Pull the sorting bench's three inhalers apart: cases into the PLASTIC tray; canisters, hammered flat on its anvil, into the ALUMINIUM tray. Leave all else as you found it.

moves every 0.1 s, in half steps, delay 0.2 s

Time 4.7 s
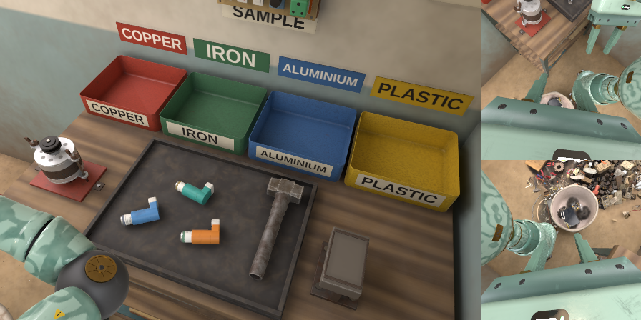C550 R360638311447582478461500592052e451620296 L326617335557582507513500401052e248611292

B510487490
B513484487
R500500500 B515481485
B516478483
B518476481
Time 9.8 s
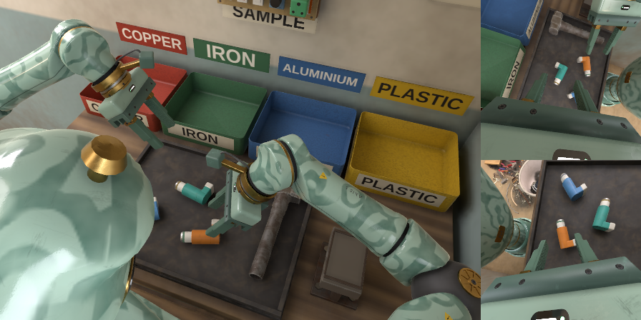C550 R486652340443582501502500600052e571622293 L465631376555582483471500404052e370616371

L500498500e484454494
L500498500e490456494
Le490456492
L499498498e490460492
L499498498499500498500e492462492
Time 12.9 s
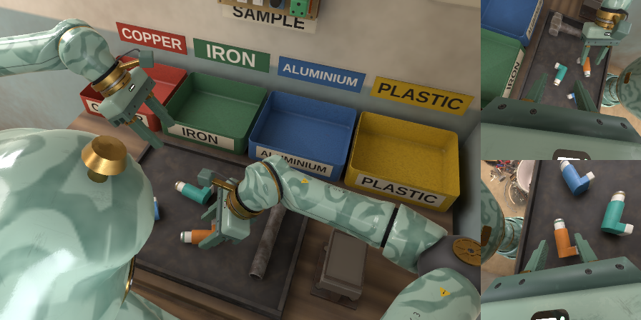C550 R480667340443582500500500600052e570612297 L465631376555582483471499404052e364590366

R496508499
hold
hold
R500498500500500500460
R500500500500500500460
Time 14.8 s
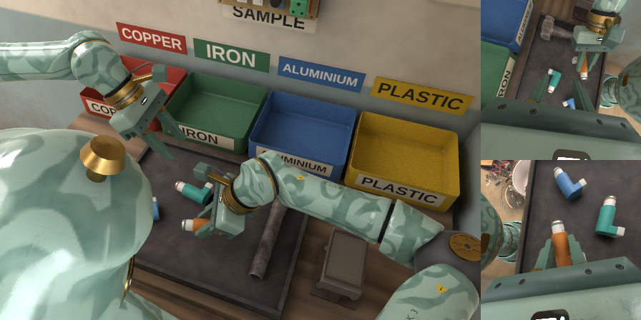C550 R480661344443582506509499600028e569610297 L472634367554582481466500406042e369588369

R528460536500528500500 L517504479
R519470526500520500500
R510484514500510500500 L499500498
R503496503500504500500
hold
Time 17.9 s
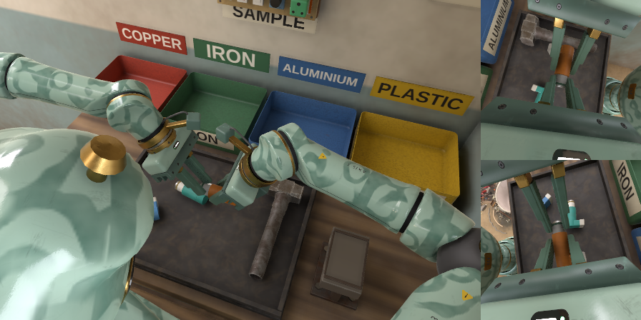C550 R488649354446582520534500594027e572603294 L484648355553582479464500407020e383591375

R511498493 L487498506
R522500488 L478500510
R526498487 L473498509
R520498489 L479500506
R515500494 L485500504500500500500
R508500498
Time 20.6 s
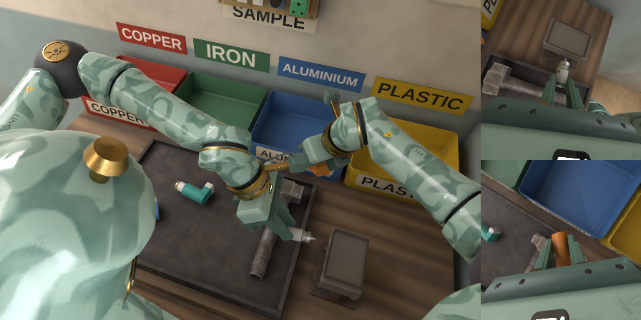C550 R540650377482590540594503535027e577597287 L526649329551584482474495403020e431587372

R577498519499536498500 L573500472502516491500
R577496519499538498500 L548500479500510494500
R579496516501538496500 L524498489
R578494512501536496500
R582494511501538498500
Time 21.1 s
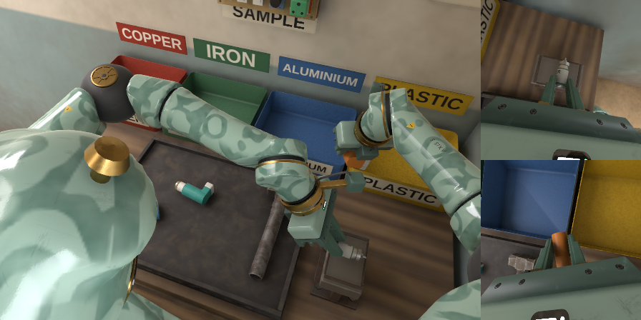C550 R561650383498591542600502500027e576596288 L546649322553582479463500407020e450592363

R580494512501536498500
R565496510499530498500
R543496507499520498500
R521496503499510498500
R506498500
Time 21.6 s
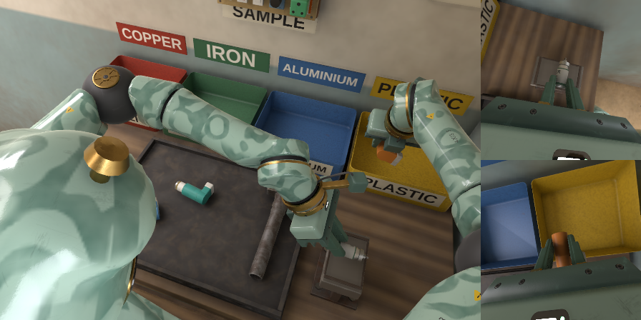C550 R581649387513591540595501469027e574596291 L546649322553582479463500407020e451592362

R500498500
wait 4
R498498499
hold
hold
R499512502 L499504496
R499528504500502500500 L501510496
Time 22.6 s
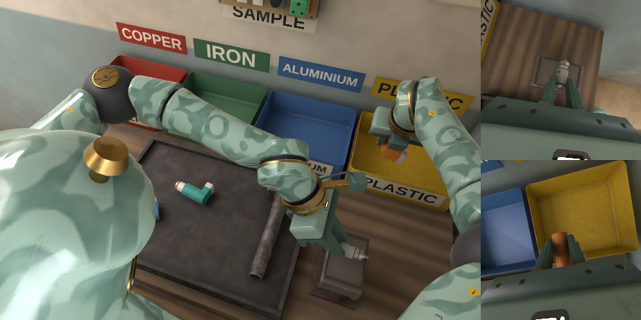C550 R583649387514591540594500467027e573596292 L546649322553582479463500407020e451592362

R500548508 L501518496
R501564510 L503524495501500498500
R500564508 L503524497
R500558506 L501520498
R499550502 L499512498
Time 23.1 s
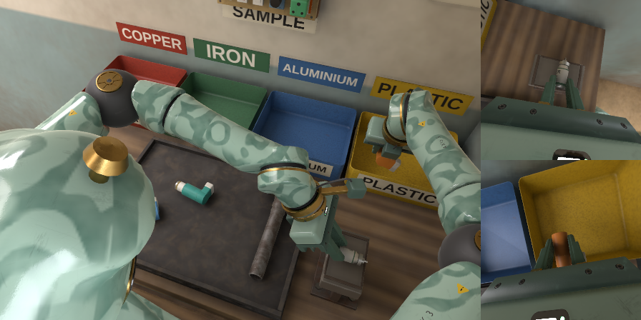C550 R583659389514591539594500466027e572602295 L547653321554582479463500407020e452594362

R500544500 L497512497
R500532500
R500520500500500500513 L498512499499502504512
hold
L499512498501500502500
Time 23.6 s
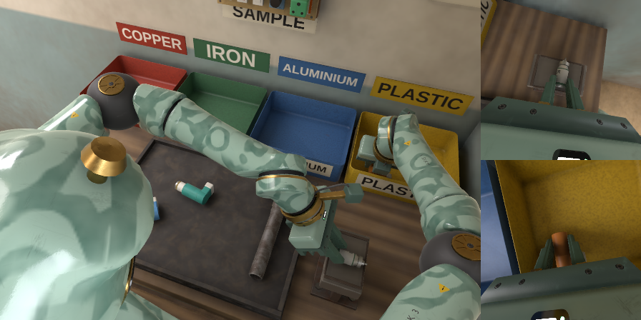C550 R583672390514591540594500466027e570609297 L547655321555581479463501407020e452595362

hold
hold
hold
hold
hold
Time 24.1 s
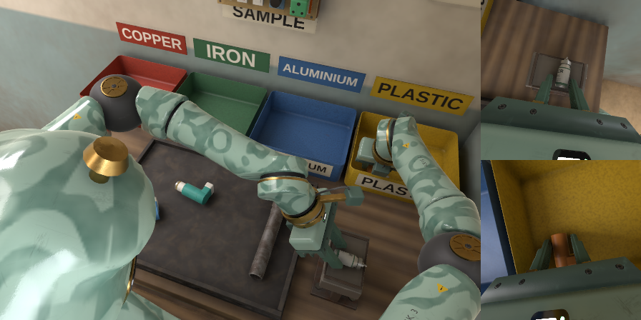C550 R583673390514591539594500466040e570610297 L547656321554582479463501407032e452596362

hold
R499480498 L498484499500498500500
R500456500 L496470501500496500500
R498428501502500499500 L489468507501484498500
R496408501502500499503 L485474514501472496503
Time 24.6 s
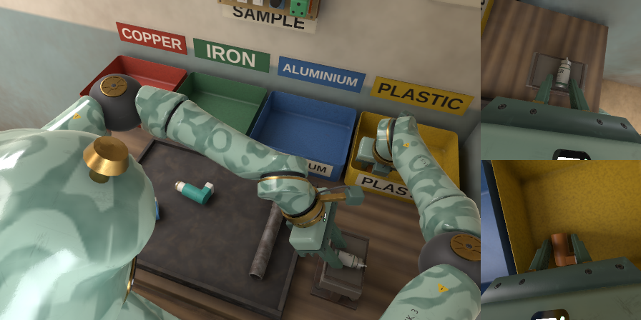C550 R583672390514591539594500466040e570609296 L547655321554582479463500407032e452595362

R494400502502500499500 L482488517501466496500
R493398504502498499500 L482500519503464495500
R491400506504496499500 L482506519503464495500
R490400509506496498505 L480506520501464496500
R489398507508496498500 L478506520501464496500
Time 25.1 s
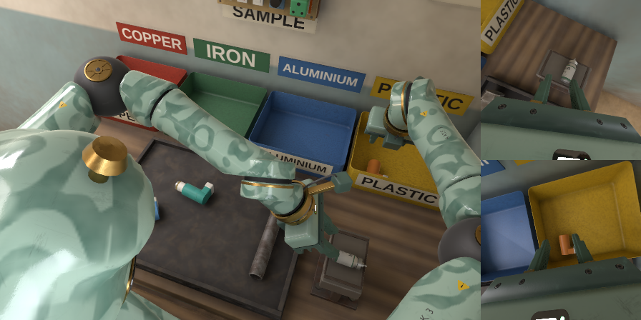C550 R582648391515590541594500466043e571597295 L543651325560580495487503401035e449588363

R489402505507496496500 L478506520503464495503
R490422503505496497500 L478506520503464495500
R492444502504496499500 L478506520503464495500
R496472501 L476508519503464495500e511486487
R499492498502500499500 L476508517503464495500
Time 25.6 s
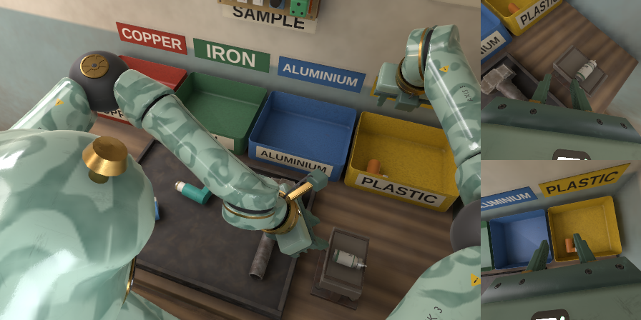C550 R579623392515587547595500470048e569585294 L538652331562577517521504402038e448586362

L476508517503464495500
L476508517503466495504
L476510517503466495500
L476510517501464496500
L475508515501464496500
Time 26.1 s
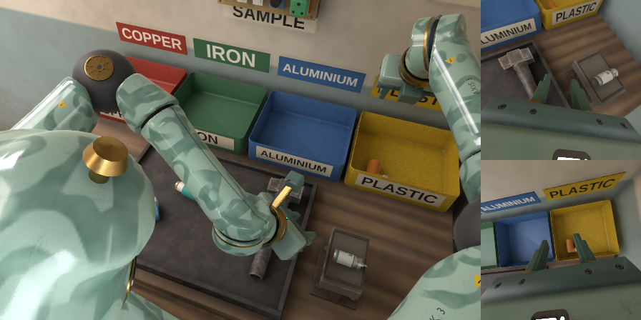C550 R579619392515586548596500471048e569584294 L531655336556573539553504415042e451583359

L475508515503464495500
L473510515503464495500
L476510517503466495503
L476508517503466495500
L475508515503466495500
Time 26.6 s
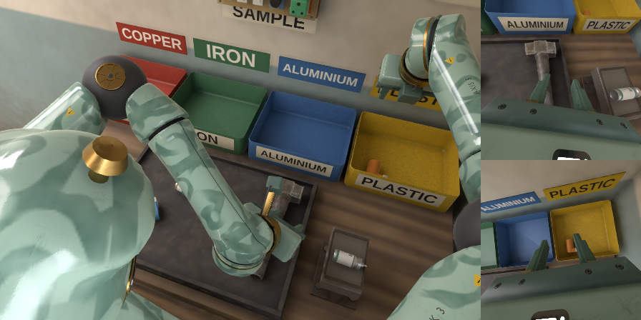C550 R579619392515586548596500471048e569584294 L524658341543570557579502438042e456583355

L478506512503472497500
L486504508501480498500
L493502504501490498500
hold
hold
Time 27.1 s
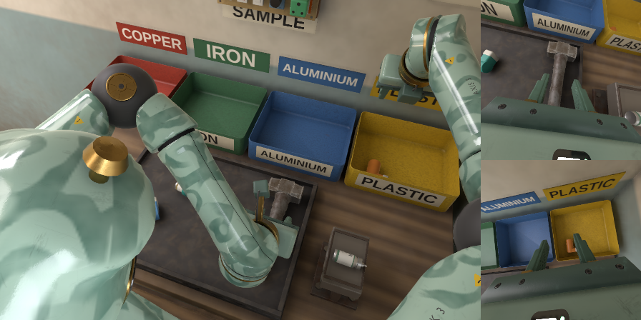C550 R579619392515586548596500471048e568584294 L519660345528567569592500462045e460584351

hold
L501510504
L503524512501500502497
L507540519
L508550523500500500497
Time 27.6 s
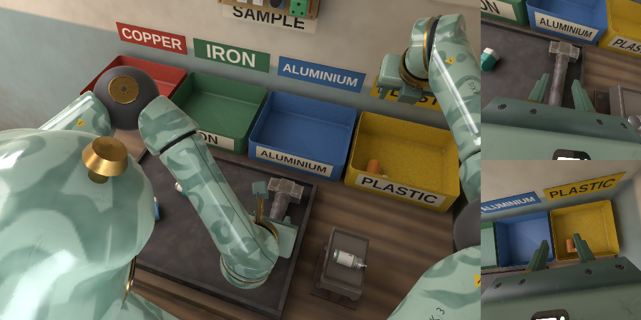C550 R579619392515586548596500471048e569584294 L519662346528566569593500463045e460585351

L509546525
L506534523
L505522517500500500500
L503512510
L503504503
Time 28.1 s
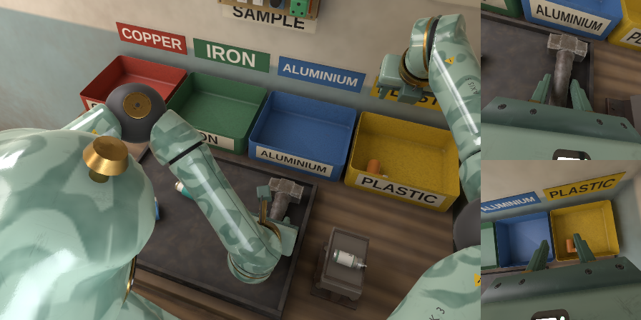C550 R579619392515586548596500471048e569584294 L521673352527567569593500463039e461593353

hold
hold
L498500499500500500461
hold
hold
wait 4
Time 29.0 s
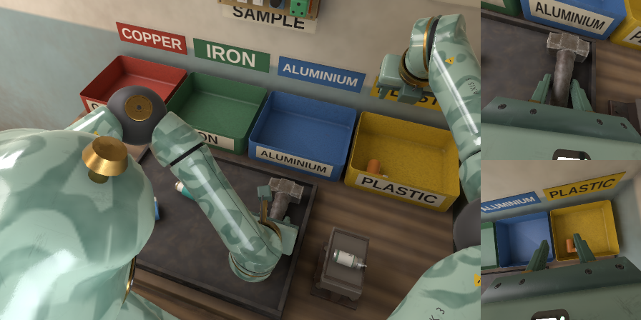C550 R579619392515586548596500471048e569584294 L521674353527567569593500463039e461595354

hold
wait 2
L500476500
L501452498496504499500
R498496499 L508432492491514490500
L510428485488522485500e451458534
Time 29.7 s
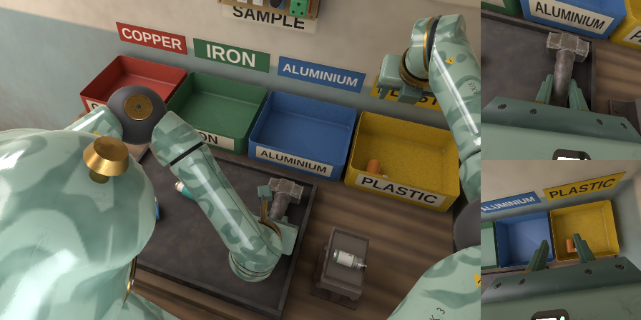C550 R579619392515586548596500471048e569584294 L521673353527568568593501463030e460594354

L512436482487526483500e450458530
L512450484489530482500e451468527
L511464487490530484500e451492532
L509472487488530485500e447504535
L507472488488530485500e443512536
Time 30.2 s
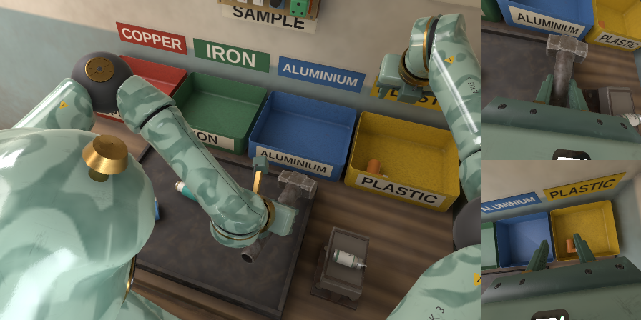C550 R579619392515586548596500471048e568584294 L524659349547573550582485445030e447585363

L506474490488530487500e443516534
L504474491486530487500e444518530
L504474491484530488500e447518525
L501472489482530488500e448524522
L499472488481530491500
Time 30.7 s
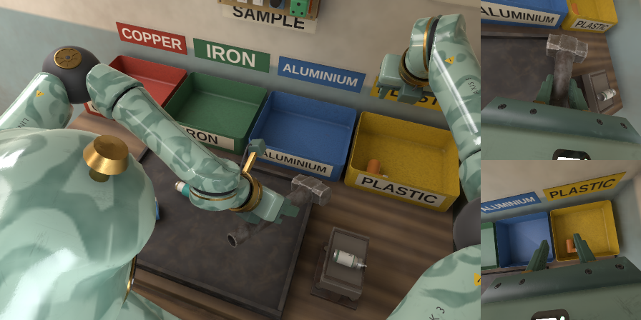C550 R579619392515586548596500471048e568584294 L526654346565573520561467428030e432590372

L497472488481526491500
L499468488480526489500
L498468486480524487500
L500466485478522487500
L500466484478520489500
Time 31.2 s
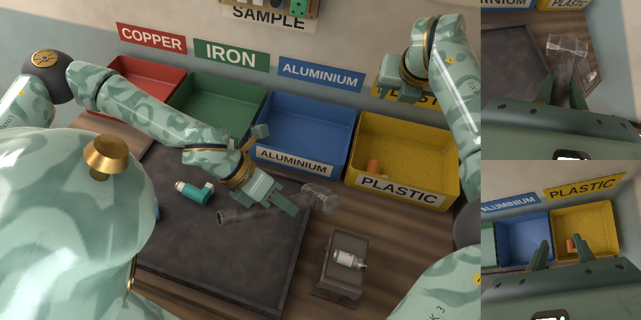C550 R579619392515586548596500471048e568584294 L525649342570570486537448423030e420594377

L501464481478520487500
L500462477476522486500
L500460475474522486500
L503456472472522487500
L506452469470520487500
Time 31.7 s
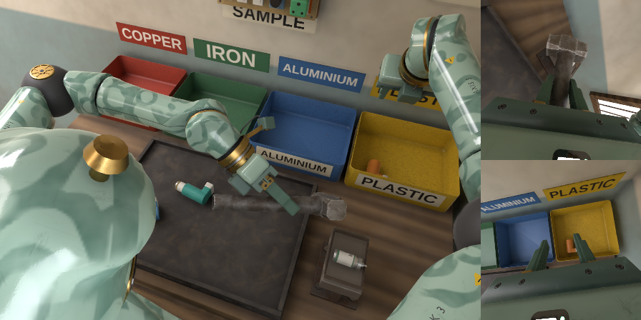C550 R579619392515586548596500471048e568584294 L525641337568558456516429432030e416604378

L510450468470520487500
L512448468470520487500
L516446469468518488500
L520444468468518488500
L521442470468518490500
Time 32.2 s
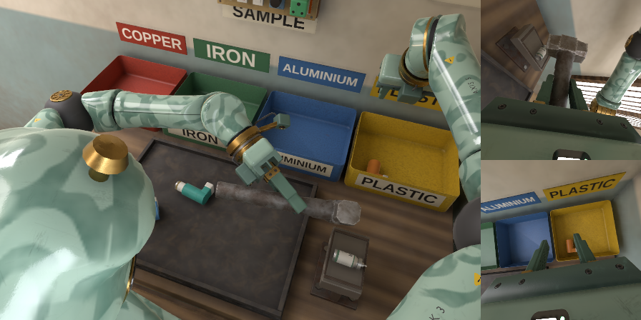C550 R579619392515586548596500471048e568584294 L527630329560536429497412453030e422617376

L522442473470518489500
L515452479475514490500
L509468485481510493500
L502480491490506492500
hold
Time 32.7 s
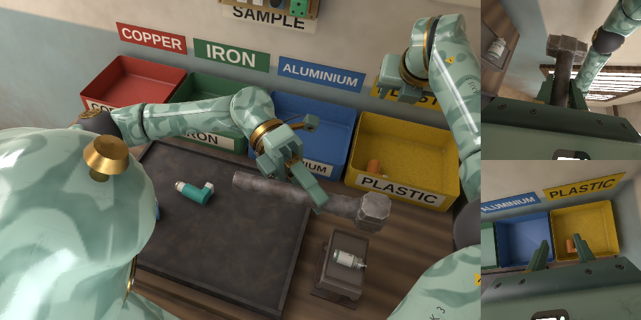C550 R579619392515586548596500471048e568584294 L533616322548510413484403480030e435623371

hold
L498494499497500497500
hold
L497496490495496495500
L495496481492490494500
L496570486486490516500
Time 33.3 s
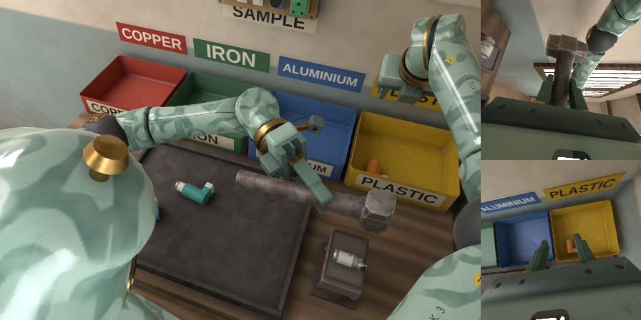C550 R579619392515586548596500471048e568584294 L534614322546506411482403484030e436624370

L503702505473494563500
L502648508481498546500
L496406493508500467500
L491302482525500439500
L487366483515504457500
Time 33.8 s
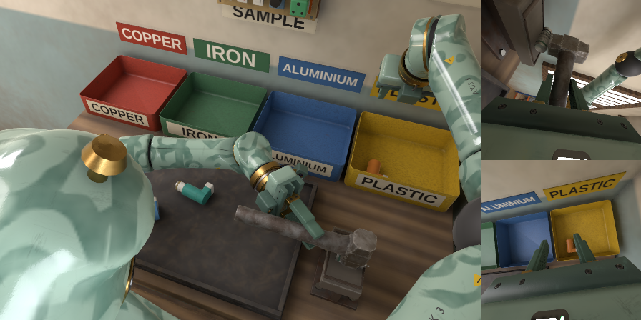C550 R579620393515586548596500471048e568584294 L534640321550505414508400498030e433637366

L495468495
hold
hold
hold
hold
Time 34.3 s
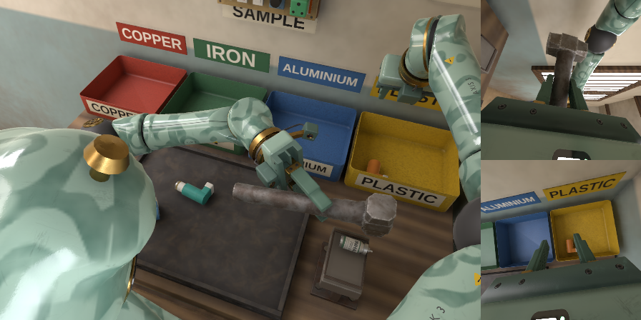C550 R579620393515586548596500471048e568584294 L533615319551503414481403486030e434628370

hold
hold
hold
hold
hold
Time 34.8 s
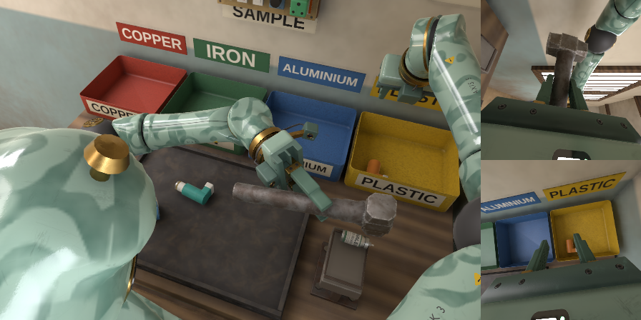C550 R579619393515586548596500471048e568584294 L533614319551503414481403486030e434628370

hold
hold
hold
hold
L515496525495502497500
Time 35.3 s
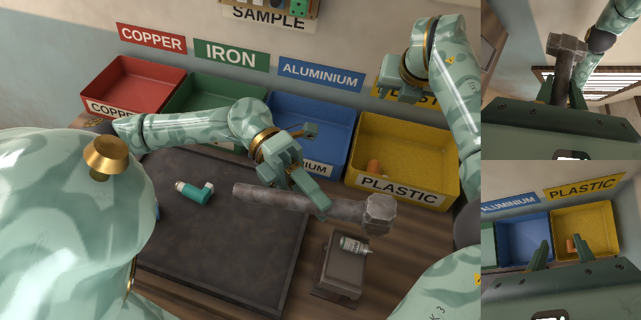C550 R579619392515586548596500471048e568584294 L533614319551503414481403486030e434628370

L529520548491504506500
L529636546481500544500
L515716527473496569500
L501546502493498512500
L491316484518502437500
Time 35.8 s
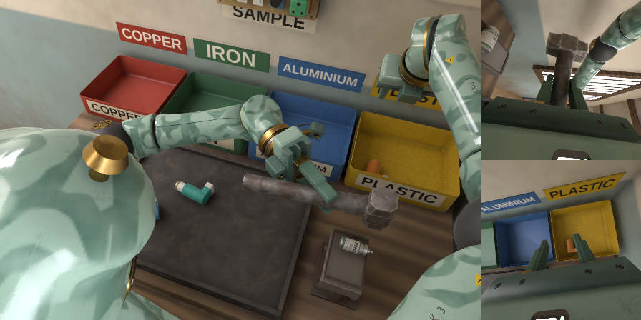C550 R579619392515586548596500471048e568583294 L538626327548505413496400492030e439629367

L489318482519502441500
L492426492
L499492502498500494500
hold
hold
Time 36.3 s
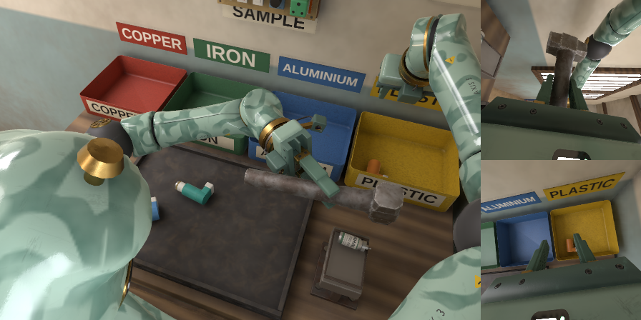C550 R579619392515586549596500471048e568584294 L537615325548502413482402488030e439626368

hold
hold
L499496498497500495500
L499494496
hold
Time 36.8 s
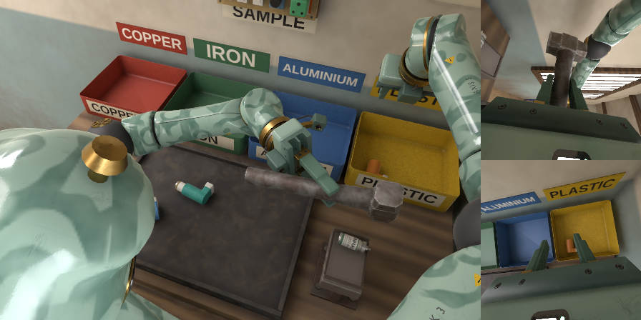C550 R579619392515586548596500471048e568584294 L537615326548501412482402489030e439626368

hold
hold
hold
hold
hold
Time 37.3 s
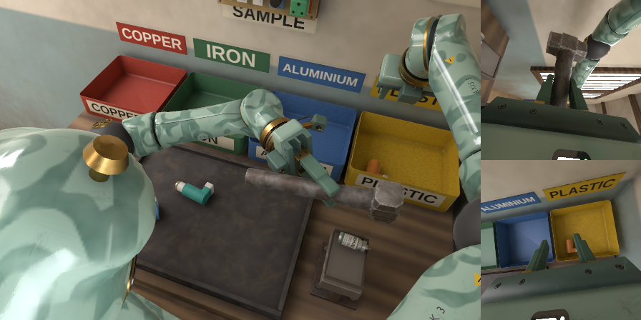C550 R579619392515586548596500471048e568584294 L537615325548500412481402489030e439627368

hold
hold
hold
hold
hold
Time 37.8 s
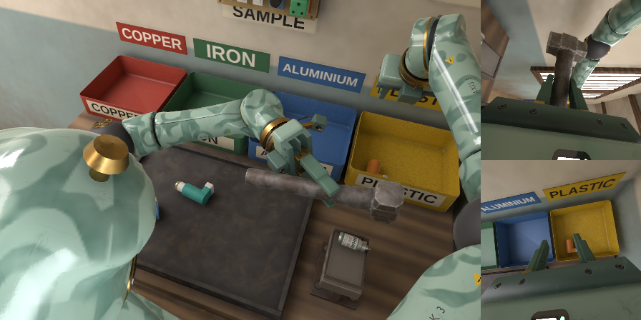C550 R579619392515586548596500471048e568584294 L537615326548500412481402489030e439627368

L498496515495502497500
L500520531489502507500
L507634533479500547500
L508714523475498571500
L500540500495498512500
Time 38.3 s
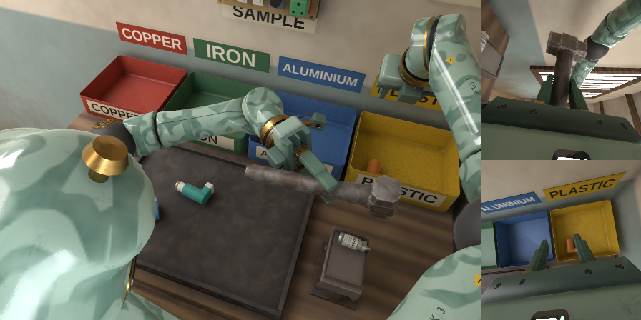C550 R579619392515586548596500471048e568584294 L537617329547499412484402492030e440627367

L491322484516500438500e485448529
L489314482519502441500e491434527
L491426488505502474500e500480506
Le500504500
hold
